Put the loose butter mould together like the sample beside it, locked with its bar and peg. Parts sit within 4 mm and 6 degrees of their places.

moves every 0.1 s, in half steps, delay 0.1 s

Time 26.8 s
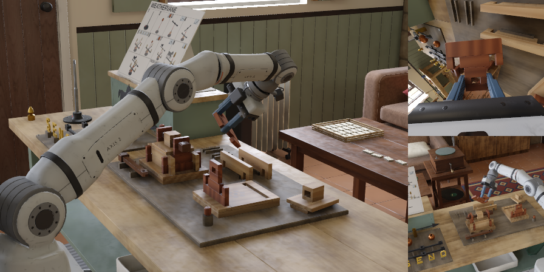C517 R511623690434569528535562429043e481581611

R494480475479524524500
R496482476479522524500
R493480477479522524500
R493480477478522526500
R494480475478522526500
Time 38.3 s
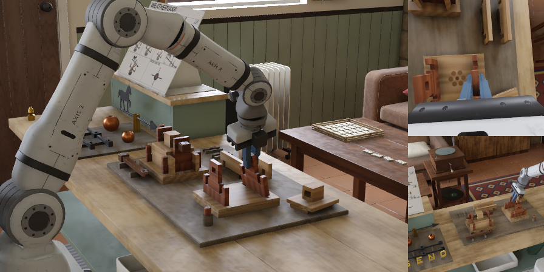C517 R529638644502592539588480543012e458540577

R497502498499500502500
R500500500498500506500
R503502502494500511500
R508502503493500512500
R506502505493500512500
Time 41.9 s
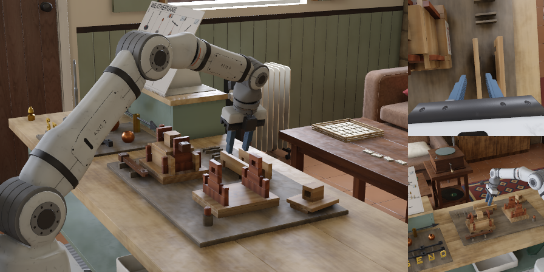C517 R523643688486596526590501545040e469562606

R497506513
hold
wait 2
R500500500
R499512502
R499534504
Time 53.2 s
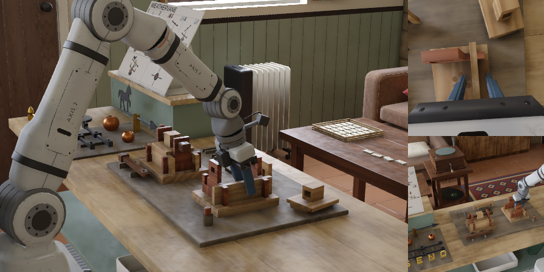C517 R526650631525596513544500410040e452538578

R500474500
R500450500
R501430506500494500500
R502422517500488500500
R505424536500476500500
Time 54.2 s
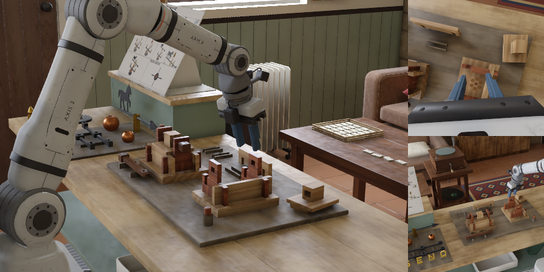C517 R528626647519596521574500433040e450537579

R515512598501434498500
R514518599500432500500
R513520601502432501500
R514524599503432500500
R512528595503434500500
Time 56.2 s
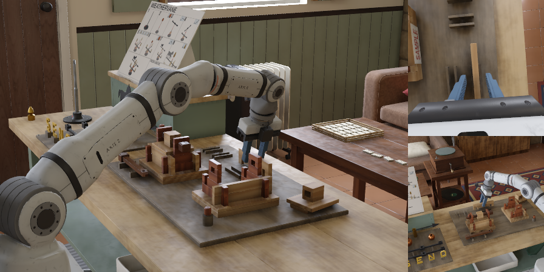C517 R535653699486595528589500545040e479584616

hold
hold
R500500500499500502460
hold
hold
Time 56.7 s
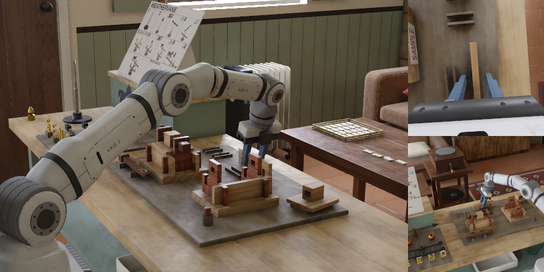C517 R535655699485595528589501545040e479585616

hold
hold
hold
hold
hold
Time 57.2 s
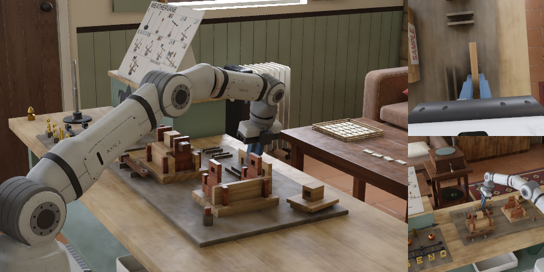C517 R535655699485595528589501545011e480585616

R500494500
R498472499500502500500
R498446496501504498500
R494424485504512498500
R488416473504524498500
R483420457507538498500
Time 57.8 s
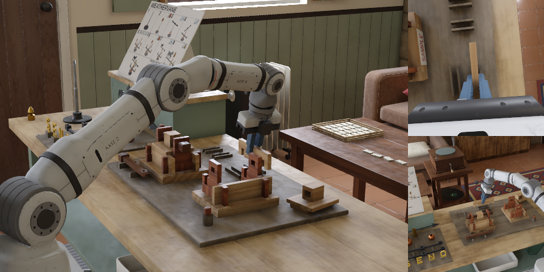C517 R534646698487595529591500541011e478580614

R477430444510548497500
R475444438510554497500
R473452434510556497500
R471464432510558497500
R471468430511560496500
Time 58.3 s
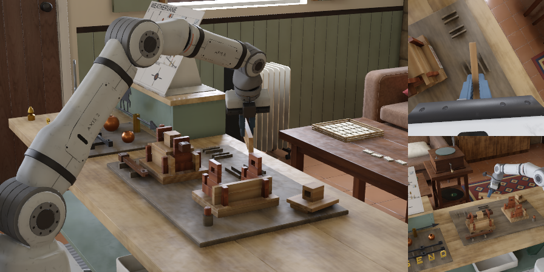C517 R529629684504592539600496499011e463552597

R472472428511562496500
R472474428511562496500
R474476426510560497500
R472480428510560497500
R474488429510560497500
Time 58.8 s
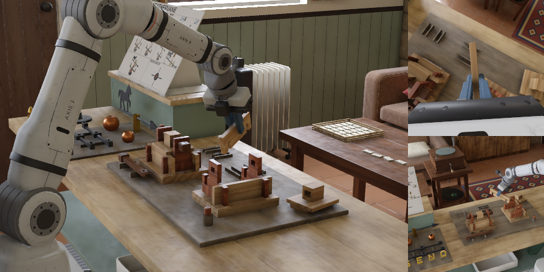C517 R522622665529588539585495447011e445536580

R473500431511558496500
R476522436510552497500
R479542446508546499500
R487552465506530499500
R492548484503514500500
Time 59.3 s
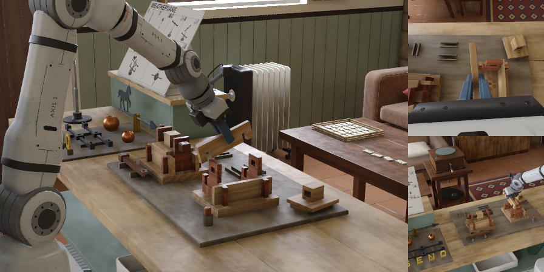C517 R515625648547584527550499414011e434531571

R498530496
hold
hold
hold
R501500498
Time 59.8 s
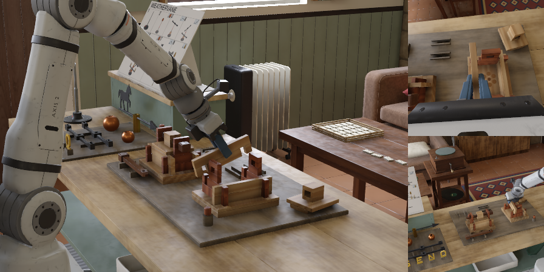C517 R514632646549583525545500411011e435531573

R503502500
R502506501501502498500
R503508502
R502510501
R504506501
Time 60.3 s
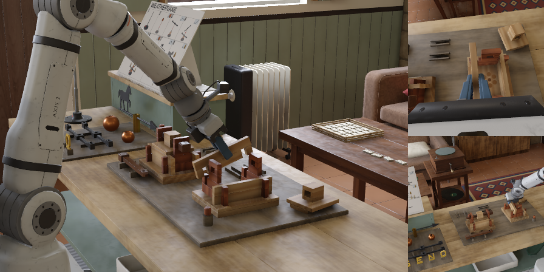C517 R515633646550583525544500410011e436532573

R506502502
R508498503
R508500503499500502500
R506504502496500505500
R504510501495500509500
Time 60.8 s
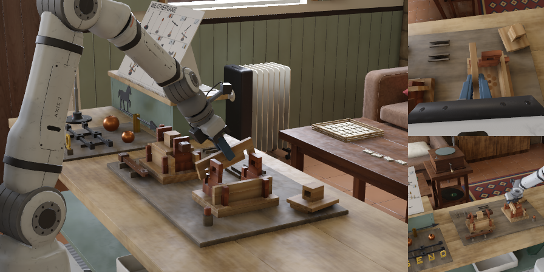C517 R516634647549584525544500410011e437532575

R502512501494500511500
R502512501493500512500
R502512501493500512500
R500514500493500515500
R498512499493500515500
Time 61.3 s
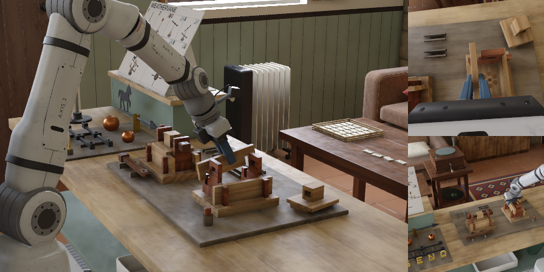C517 R517637647540589520544500410011e441534578

R498508499494500511500
R500506500
R502504501499500502500
R503502502
R504500501500500503500
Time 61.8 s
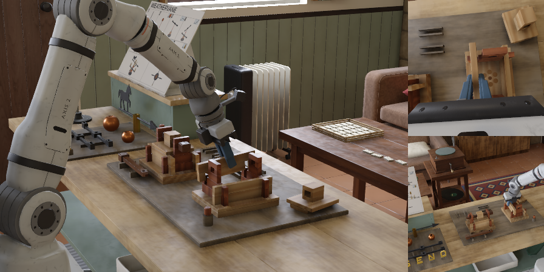C517 R517639647534593517544500410011e443535580

R504500501
R502502501498500503500
R499504502496500505500
R500508500500500510500
R501510498504500511500
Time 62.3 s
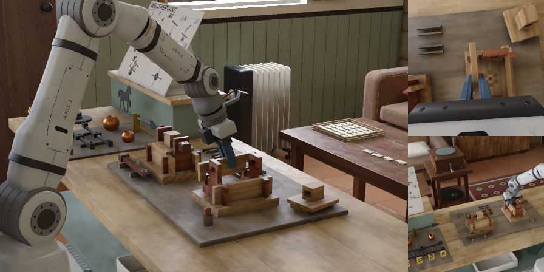C517 R517640648531594515544500410011e445536581

R501510498505500509500
R500510500506500505500
R500510500505500504500
R500508500
hold
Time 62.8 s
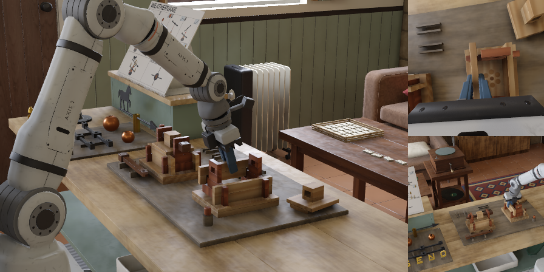C517 R518643648525595520544507410011e447537581

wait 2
R500502500
R500508500
R498510499
R500506497
R501504496
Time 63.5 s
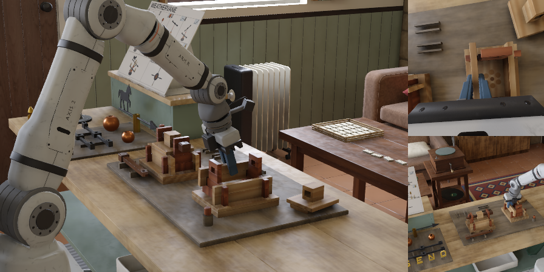C517 R518644648524595519544507411011e448537582

R504506495500498500500
R504506495
R502506497497500498500
R500506497494500495500
R498510499492500494500
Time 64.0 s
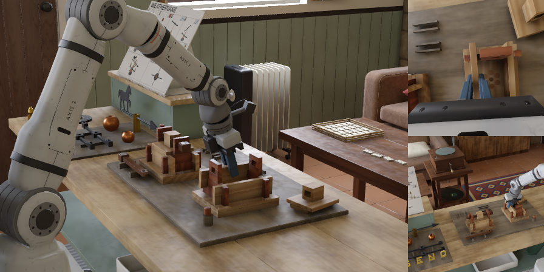C517 R518645647524595519544507411011e448538582

R500512500492500497500
R500510500494500498500
R500510500
R500510500
R500512500
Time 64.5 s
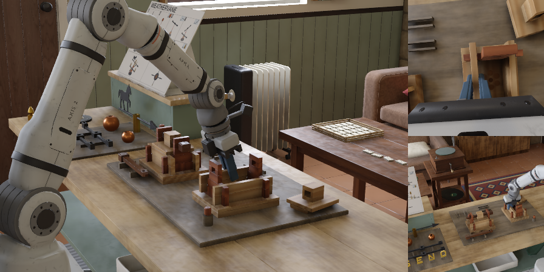C517 R518648647527595514545500410011e449539584

R500510500
hold
R498502499
hold
hold
R500500500
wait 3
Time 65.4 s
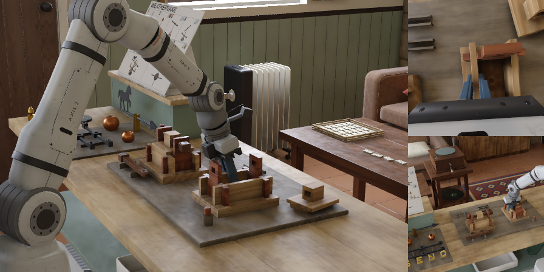C517 R518649647527595514545500410011e449539585

R500500500500500500540
R500500500500500500540
R500500500500500500540
R500500500500500500540
R500498500500500500537
hold
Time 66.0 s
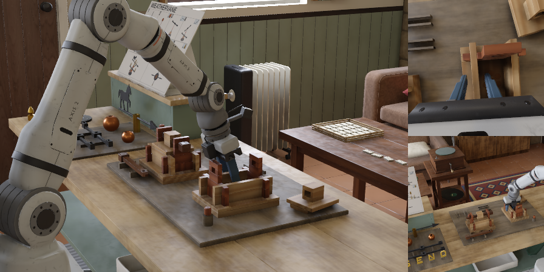C517 R518649647527595514545500410041e450539585

hold
R500500500
hold
hold
R500492500
R498472499
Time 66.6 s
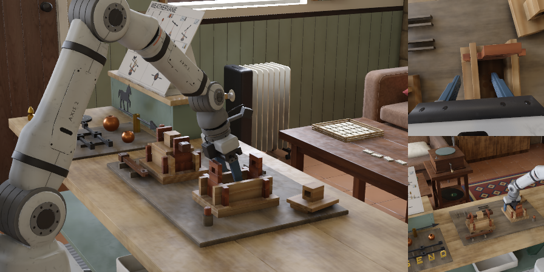C517 R518649647527595514545500410064e450539585

R501448498
R504430498500504500500
R515422494500512500500
R531424489500524500500
R549436485500538497500
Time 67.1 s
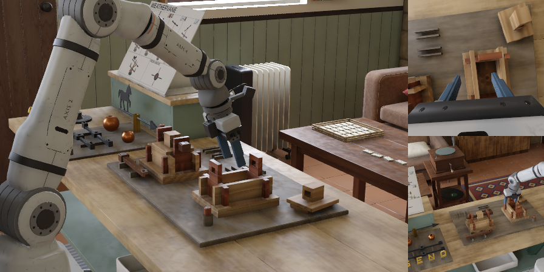C517 R520634646528595512540500408064e446536580

R565458482500550497500
R573480478498558499500
R578498474500562500500
R580514476500564497500
R581522474500566497500
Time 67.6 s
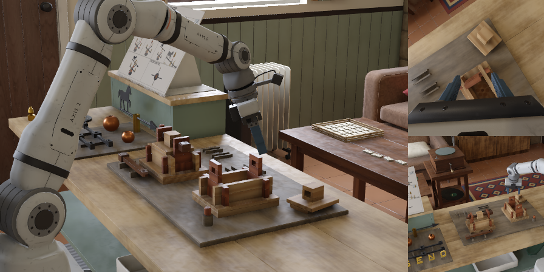C517 R537627641531595497492500400064e452540583

R581526474500566497500
R579528473500566497500
R575532475500564497500
R571536477500560497500
R560540481500550497500
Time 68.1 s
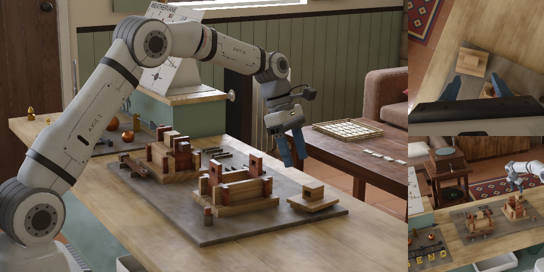C517 R558634634525595479438499421064e470553591

R541538486498534499500
R521530493500518500500
R507516498501508498500
hold
R500498500
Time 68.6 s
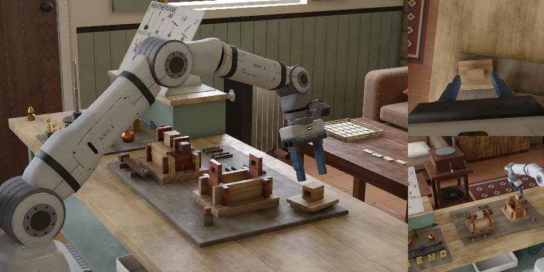C517 R565642632521594474422500437064e480564595

hold
R500504500
R501518498
R502534497
R504542495
R504542495
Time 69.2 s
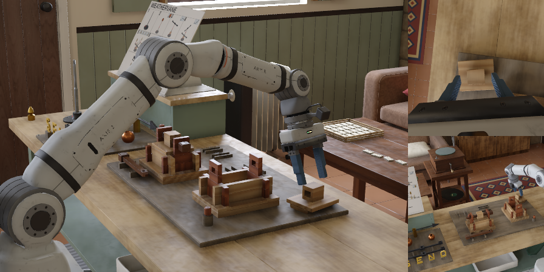C517 R566645632521594474422500437064e480564595

R504534495
R502524497
R501512498
hold
hold
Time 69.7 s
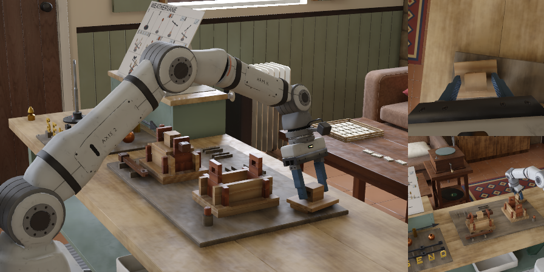C517 R566653631521594474422500437064e482567596

hold
R498500499500500500460
R498500499500500500460
R500498500500500500460
hold
R500500500500500500460
R500500500500500500460
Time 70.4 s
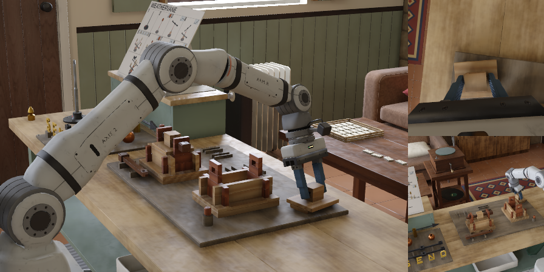C517 R567653631521594474422500437046e482567596

R500500500500500500490
R500500500500500500490
R498492499500500500490
R498468499
R497442500
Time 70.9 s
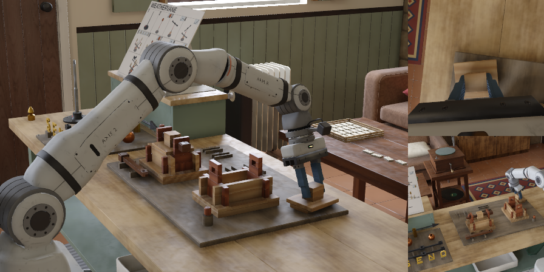C517 R566652631521594474422500437040e482567596

R492422501
R483416502500502500500
R475414503500504500500
R461418505499506502500
R444426507499508502500
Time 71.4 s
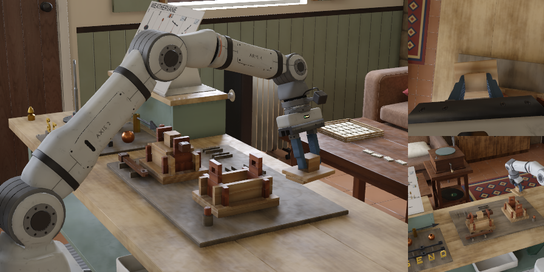C517 R562632631521594474421500438040e477560594

R427436509500510500500
R413452511500512500500
R403468511500512500500
R396482513499514502500
R395490512499514502500
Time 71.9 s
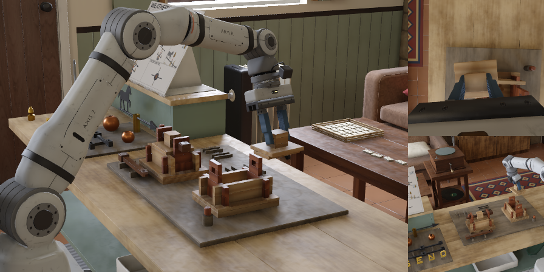C517 R542620634518594472416500446040e464549591

R399500513499514502500
R413508511500510500500
R440518509500508500500
R466522504
R489516501500502503500
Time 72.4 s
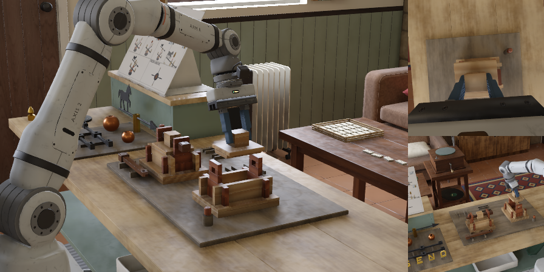C517 R520621636515594469411500454040e451541588

hold
R500498500
hold
R500500500
R501504498
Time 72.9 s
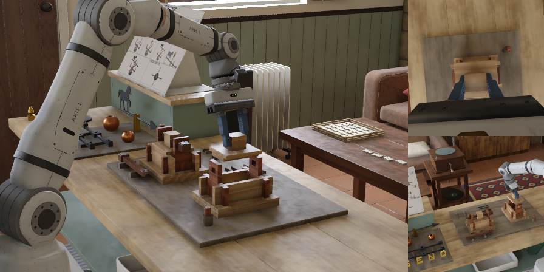C517 R520623637514594469411499455040e451541589

R501510498
R500512500
R500512500
R500510500
R501510498501502498500
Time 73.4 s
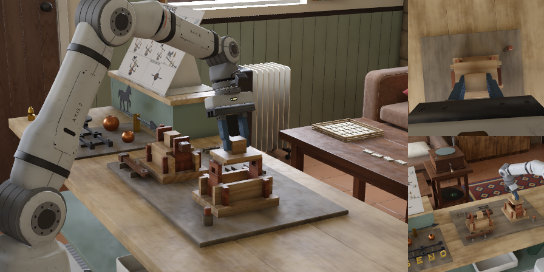C517 R520625636514594469411499455040e452542589

R500510500
R500510500
R500512500
R500512500
R498510499
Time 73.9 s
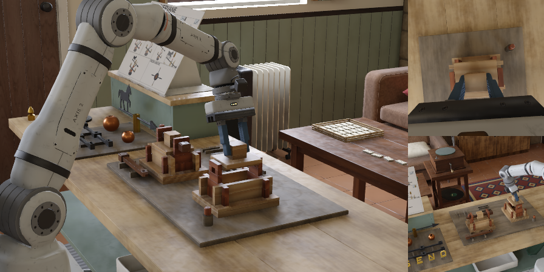C517 R520629636515594470410500455040e452542590

R498510499
R500510500
R500512500
R500510500
R500510500
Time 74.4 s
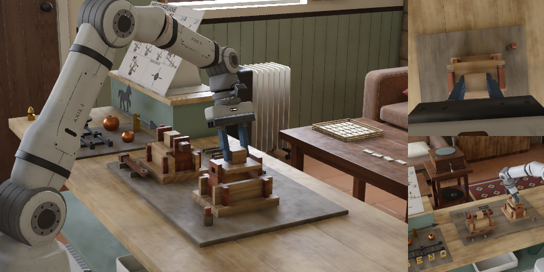C517 R520632636515594470410500455040e453543590

R500510500
R500512500
R500512500
R500512500
R498510499
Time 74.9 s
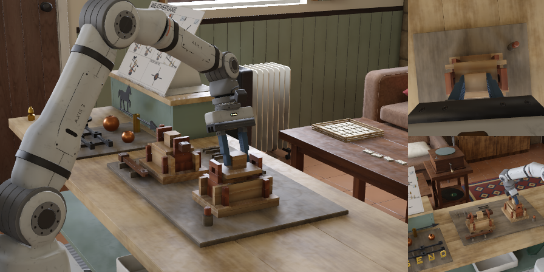C517 R520635636515594470410500455040e453543591

R498510499
R500510500
R499512502
R500510500
R500506500
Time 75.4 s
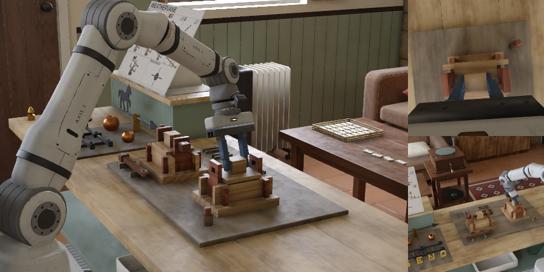C517 R520638636515594470410500455040e454544592

hold
hold
R500500500500500500516
hold
hold
hold
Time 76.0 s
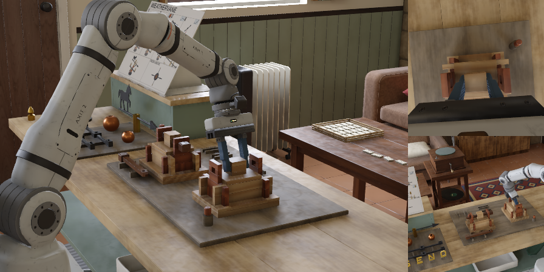C517 R520638636515594470410500455041e454544592

hold
hold
R500486500
R500464500
R488448509
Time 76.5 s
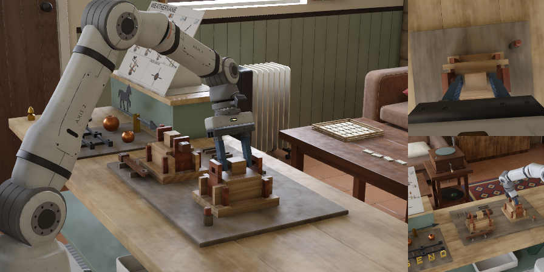C517 R520637636515594470410499456056e454544592

R468450528
R448464551502500501500
R434478565503500502500
R426490572505500504500
R421494576505500504500
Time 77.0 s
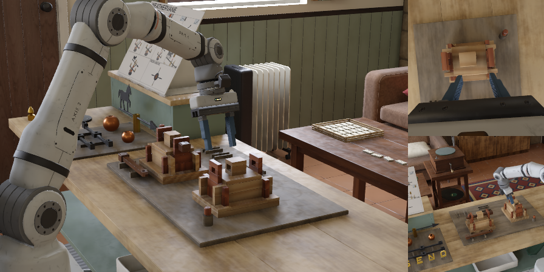C517 R509627647514595471411499455056e449542593

R421496576505500504500
R421496576506500502500
R421496576506500502500
R420496577505500504500
R421496576505500504500
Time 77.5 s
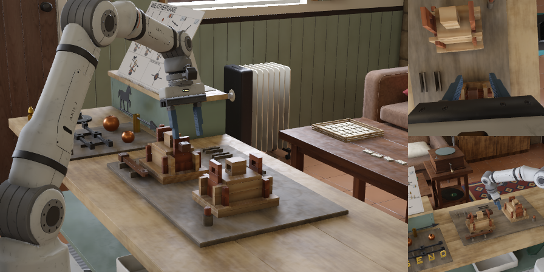C517 R488626667512596475411500455056e442544600

R421496576505500504500
R421496576506500502500
R422498574506498502500
R422502574505498504500
R424506572505500504500
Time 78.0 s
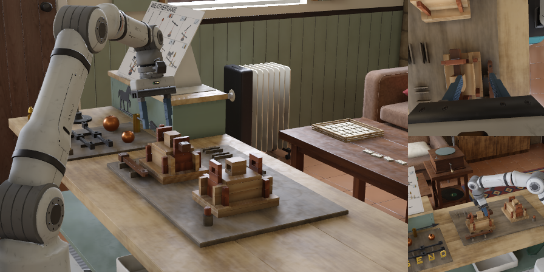C517 R468625686510597479411500455056e436549610

R426512572
R430518567505500504500
R435528564
R439540559506500502500
R446554550
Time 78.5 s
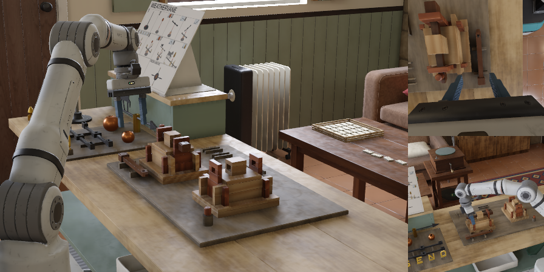C517 R450630704508598482411499455056e430559623

R461564538
R476564524502500501500
R489554511
R496536502
hold
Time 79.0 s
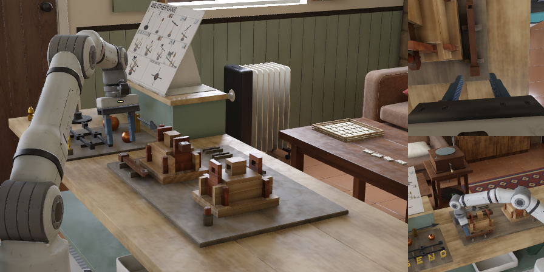C517 R442644711507598484411499455056e427567630

R500504500
hold
hold
R503514500
R504530498
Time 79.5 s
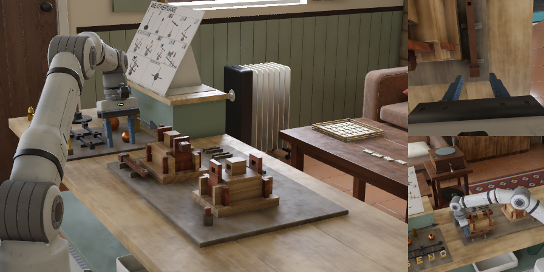C517 R442646711507598484411499455056e427568631

R504542498
R502540497
R501536498
R501528498
R500516500
